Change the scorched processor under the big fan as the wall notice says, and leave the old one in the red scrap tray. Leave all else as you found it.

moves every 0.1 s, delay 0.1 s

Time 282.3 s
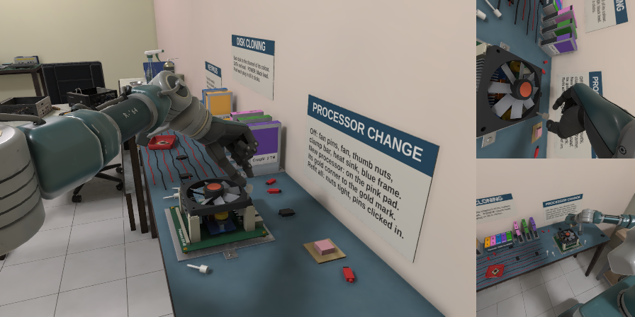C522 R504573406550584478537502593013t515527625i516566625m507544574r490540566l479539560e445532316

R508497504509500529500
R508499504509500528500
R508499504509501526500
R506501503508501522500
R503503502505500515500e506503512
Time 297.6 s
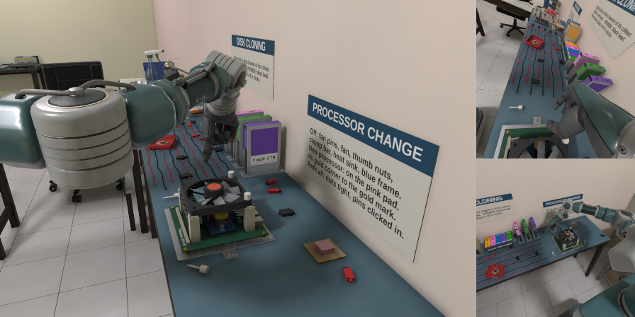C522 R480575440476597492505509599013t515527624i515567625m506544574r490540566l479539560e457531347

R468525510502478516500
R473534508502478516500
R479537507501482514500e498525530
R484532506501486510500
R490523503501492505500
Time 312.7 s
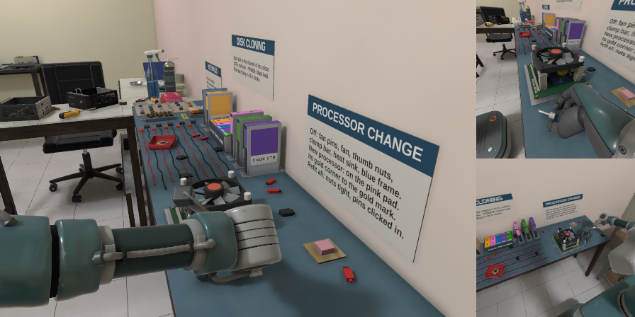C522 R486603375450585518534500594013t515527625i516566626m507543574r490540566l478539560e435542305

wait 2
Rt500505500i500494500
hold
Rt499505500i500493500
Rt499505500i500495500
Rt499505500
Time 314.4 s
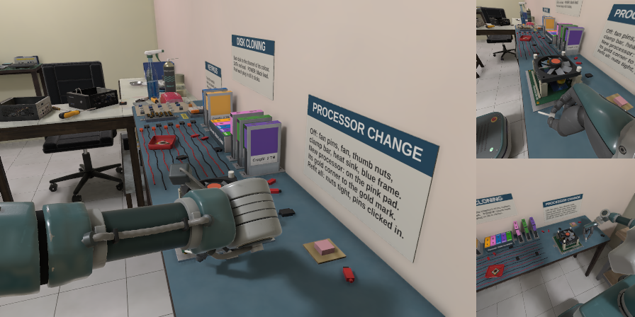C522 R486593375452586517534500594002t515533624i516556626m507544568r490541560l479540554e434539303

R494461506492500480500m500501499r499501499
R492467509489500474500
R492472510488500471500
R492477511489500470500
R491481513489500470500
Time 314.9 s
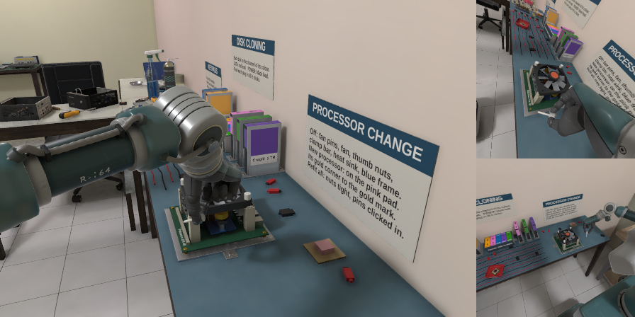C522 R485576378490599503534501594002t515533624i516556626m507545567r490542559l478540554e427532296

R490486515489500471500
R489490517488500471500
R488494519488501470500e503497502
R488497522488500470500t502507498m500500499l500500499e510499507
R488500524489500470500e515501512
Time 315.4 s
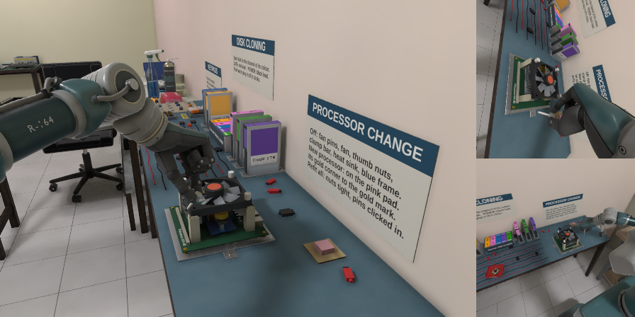C522 R481570386540590483535501594002t515533624i516556626m507545567r490542559l478540554e425530294

R488503524488500470500
R489504523489500472500t501506499
R490506520491500476500t500507498i501493497r500500499
R493507514494500482500t500509498i501492497m500500499l501501499
R495509507497500490500t500507498i501495498
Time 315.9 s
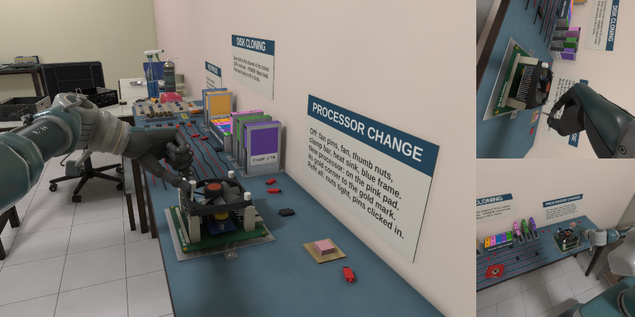C522 R477571396576558471535501594002t516533624i516556625m507545566r490542559l478540553e436534305

R498508502
Rt501506498l500500501
R499501501i501494498m500499501
hold
hold
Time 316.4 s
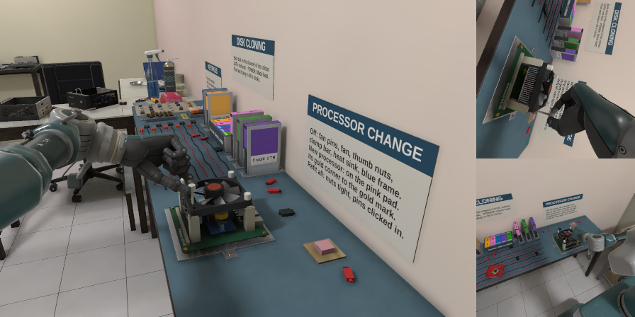C522 R477574397579553470535501594002t516534624i516557625m507544566r490542558l478541553e438537308

R500502501500500499500
R500505501
R500507501
R499506501
R499505501
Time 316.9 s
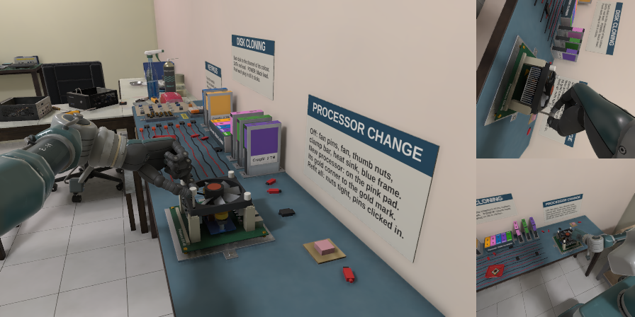C522 R478576397579553470535500594002t516534624i516557625m507544566r490542558l478541553e438538308

R499505501
R499503500501500500500
hold
hold
hold
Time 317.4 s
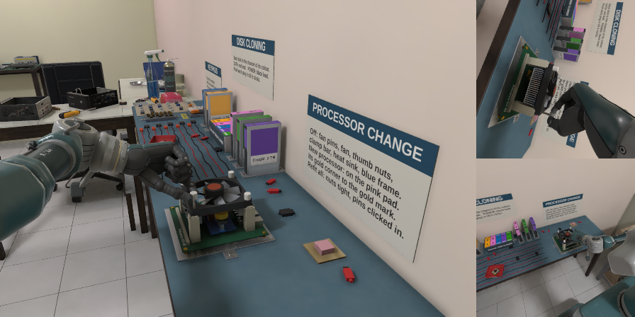C522 R478578397579553470535499594002t516534624i516557625m507544566r490542558l478541553e438539308

Rt501504499i501495499
Rt500501500i500498500
Rt500499500i500501500
Rt500499500
Rt500498500i500502500
Rt500498500i500503500
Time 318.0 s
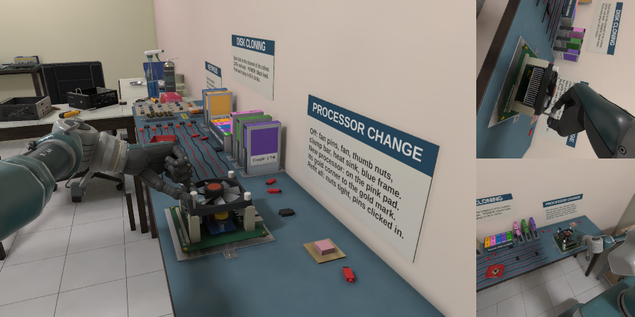C522 R478578397579553470535499594004t516532624i516558626m507544566r490542558l478541553e438539308

Rt500495500i499507500m500500501r500500501l500500501
Ri499507500m500501503r500498503
Rt499498500m500501504r501497504l501498503
Rm499501504l501498503
Rr500500502l501499503
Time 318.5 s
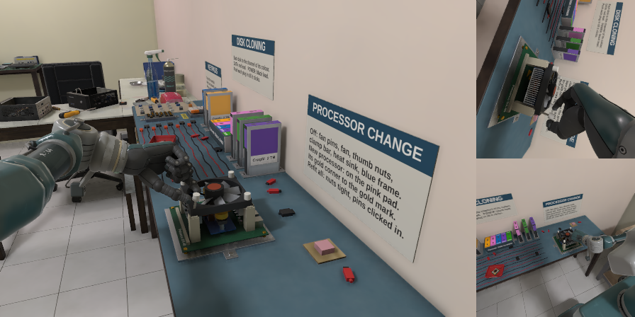C522 R478578397579553470535499594013t516527624i515565626m507545569r490540561l478541555e438539308

Rm500500502r500500502l501499502
Rm500500502l500500502
Rr500500502l500500502
Rm500500501
Rm500499501r500501501
Rr500501501
Rm500499501
R499498501501500503500
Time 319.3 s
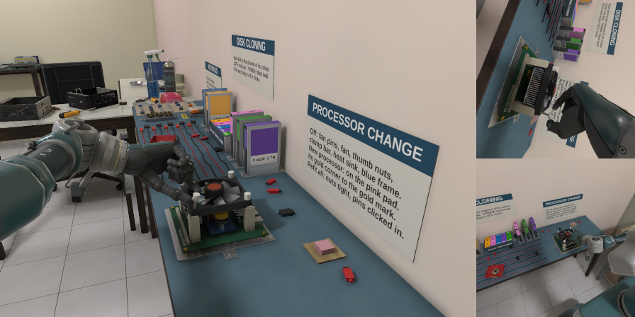C522 R478578397579553470535499594012t515528624i515566626m506544573r490540566l479539559e438539308

R500495501502501508500m500500501
R501491500505501515500
R501488499507501522500
R503486499508501527500
R504487501509501529500
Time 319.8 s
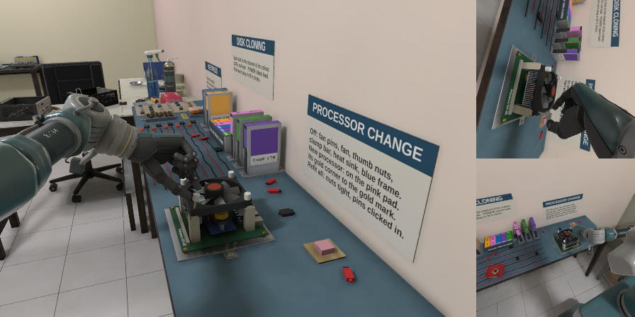C522 R478575397563573474537502593012t515528624i515566626m506544574r490540566l479539559e437535305

R507492504510501529500
R510496505510501529500
R512498505510501529500
R512499505509501529500
R509501504508501525500
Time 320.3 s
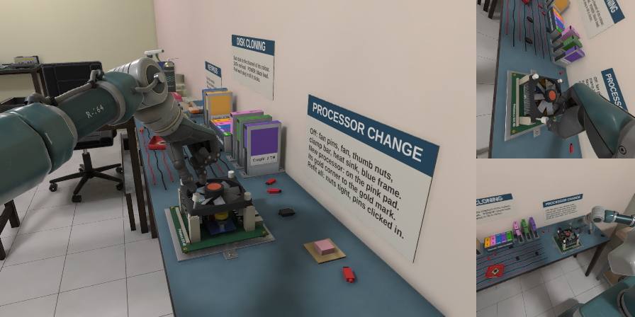C522 R482573399518597487537506593012t515528624i515566626m506544574r490540566l479539559e437530305

R506502504507500520500
R502504503504500511500
R498505502
R493505501500500501500
R491503501e497499496
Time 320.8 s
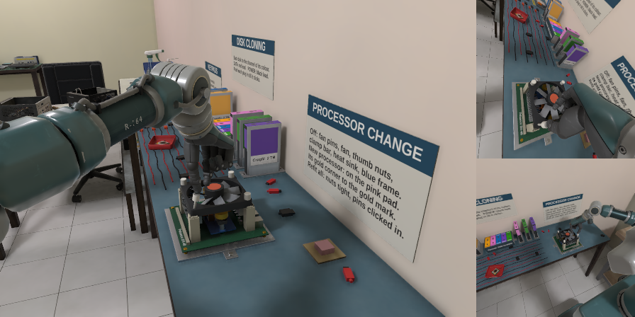C522 R483575401494600494535507593012t515528624i515566626m506544574r490540566l479539559e440532309

R493505501e498497497
R496509501e498501498
R498511500t500499500
R499512501
R499512500
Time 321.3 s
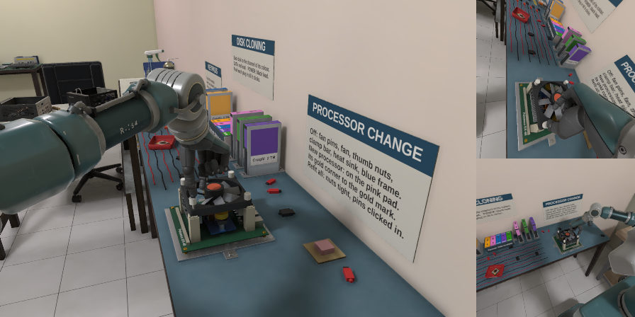C522 R481577401494600494535507593012t515527624i515566626m506544574r490540566l479539559e439531308

R498515500
R498517499
R499519499
R499513499t501499501
hold
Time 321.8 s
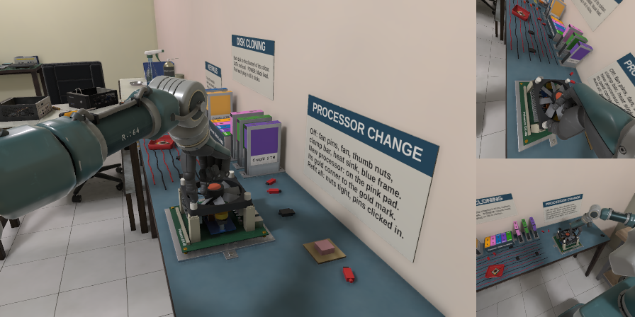C522 R481580401494600494536508593013t515527624i515566626m506544574r490540566l479539559e439533308

hold
R498506500t501496501i500503499
R497501499t501489501i500509499
R497489498t501481501i500514500
R496478495501500500500t500475500i499515500
R493471486503501502500t499487499
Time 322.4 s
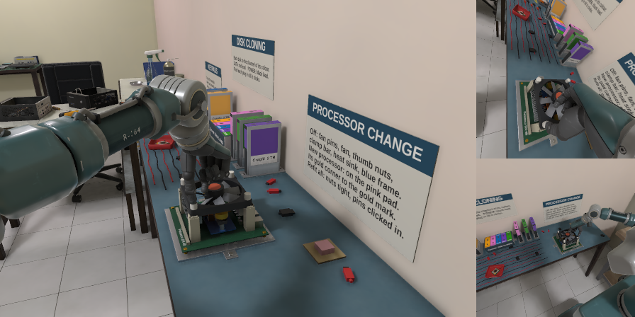C522 R481579400493600494535508593026t516519625i515575625m506544574r490540566l479539559e439532308

R491474475505501505500t499498499i500505500
R489477464507500508500
R487480459507500509500t500503500
R488482462507500508500
R490486469505500507500
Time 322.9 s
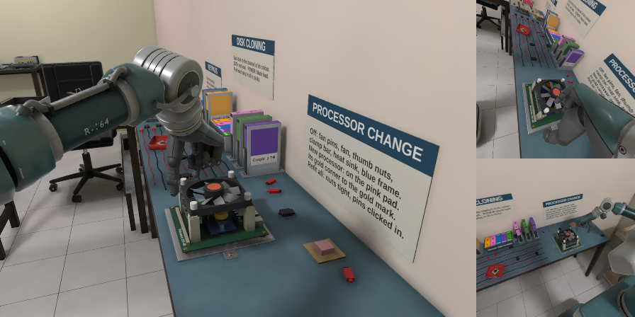C522 R477566387484599503536503593041t515508624i515585625m506544574r490540566l479539559e429530298

R493490479503500505500
R495494488502500503500
R497497495501500502500
hold
hold
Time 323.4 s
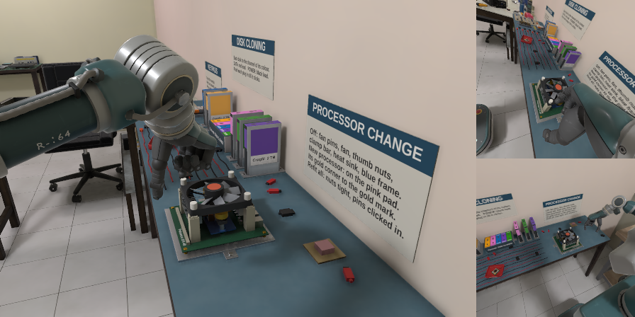C522 R474561377476597509536500593040t515509624i515585625m506544574r490540566l479539559e422530292

hold
R498499501
hold
hold
hold
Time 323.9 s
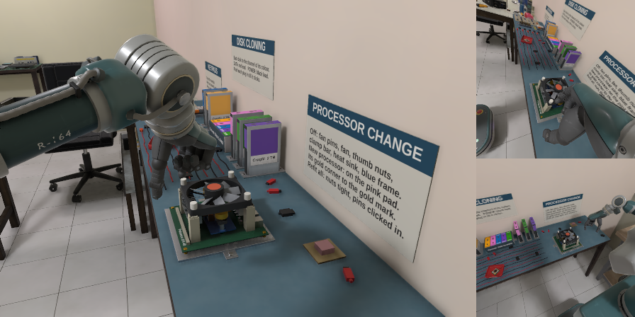C522 R474561377476597509536500593040t515509624i515585625m506544574r490540566l479539559e422530293

hold
hold
hold
hold
hold
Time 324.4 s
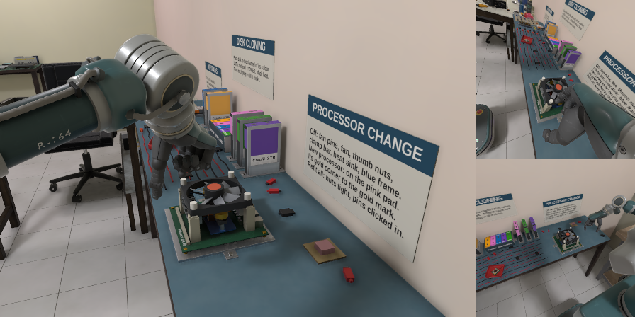C522 R474561377476597509536500593040t515509624i515585625m506544574r490540566l479539559e422530293

done
